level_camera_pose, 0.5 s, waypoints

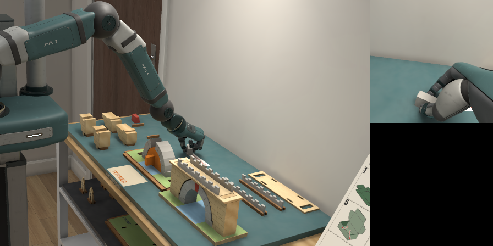R 67 695 1633, -5 89 46, 99 0 10, 6, tips 15 31 125, 16 61 126, 7 44 71. Base. Camera 732, 2 35 94, 100 -7 0
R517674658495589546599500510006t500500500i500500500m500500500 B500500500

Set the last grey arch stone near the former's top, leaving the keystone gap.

R514657656495589546599500510000t500505499i501495499m500500498
